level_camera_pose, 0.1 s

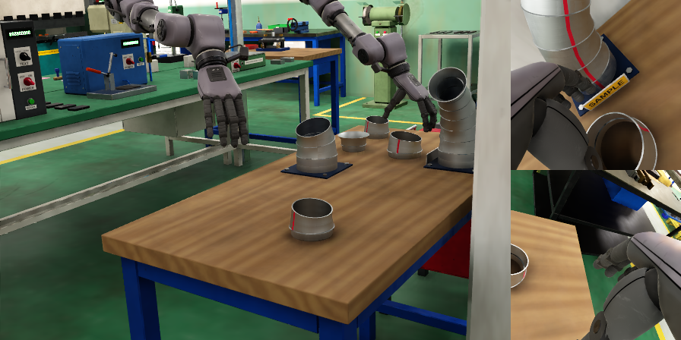R -64 270 1212, 0 100 0, 30 0 -95, 96, tips 15 -12 123, 26 105 124, 5 106 125, -16 106 122, -40 102 103. L 415 382 1746, -15 98 12, -76 -19 61, 96, tips 15 20 119, 27 -113 120, 5 -114 121, -17 -113 118, -40 -103 103. Base. Camera 485, -1 28 96, 100 5 0
R484567553500600500530500405096t500500500i500500500m500500500r500500500l500500500 L604596687485598512424481561096t500500500i500500500m500500500r500500500l500500500 B500500500

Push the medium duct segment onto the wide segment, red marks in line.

L604597687485598512422481560096r500501500l499497498
